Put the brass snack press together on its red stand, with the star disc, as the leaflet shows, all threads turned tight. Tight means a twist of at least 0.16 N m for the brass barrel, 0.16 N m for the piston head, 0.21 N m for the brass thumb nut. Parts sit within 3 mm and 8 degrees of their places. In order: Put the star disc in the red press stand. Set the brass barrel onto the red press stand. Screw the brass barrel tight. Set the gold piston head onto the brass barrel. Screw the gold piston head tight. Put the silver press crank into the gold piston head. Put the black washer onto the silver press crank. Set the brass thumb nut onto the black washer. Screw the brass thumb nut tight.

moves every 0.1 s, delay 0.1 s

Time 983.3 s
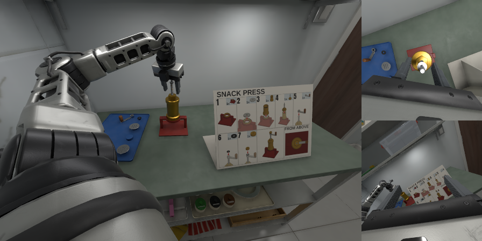C536 R590504265506507600595530493110e606561176 L491560387509593535593505464052e426527334 E550536

L500513500502489495500
L500514500
L500511500
L500507500500500500477
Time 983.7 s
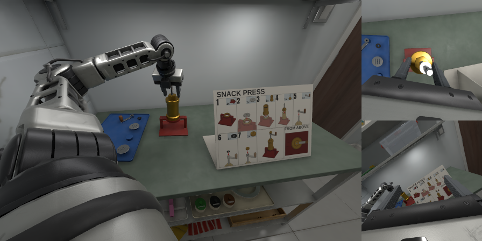C536 R590504265506507600595531492110e606561176 L491565387509592539597500477052e424531333 E550536

L500503500
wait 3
L500501500500500500496
hold
hold
L500501500500502500500
L500501500500505500500
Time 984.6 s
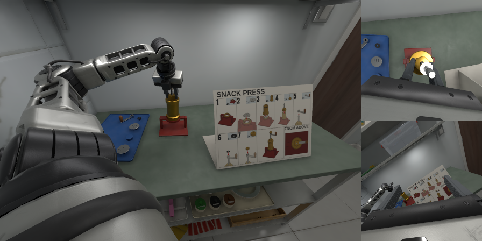C536 R590504265506507600595531493110e606561176 L491566387509591539597500477032e423531333 E550536

L500501500500508500500
L500501500500511501500
L500501501500510501500
L500501501500508501500
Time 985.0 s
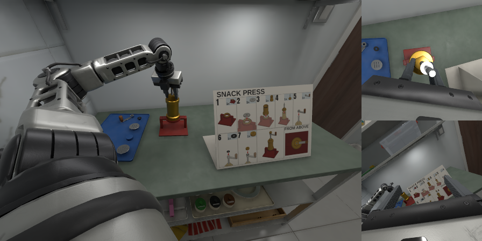C536 R590504265506507600595531493110e606561177 L491566387513591538595500468034e422533332 E550536

L501501501500506500500
hold
hold
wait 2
L500501501500502501516
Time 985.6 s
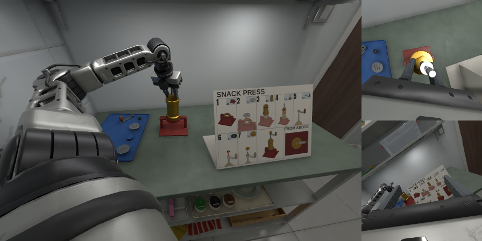C536 R590504265506507600595530493110e606561177 L491566387515591538593499464034e422534332 E550536

hold
hold
hold
hold
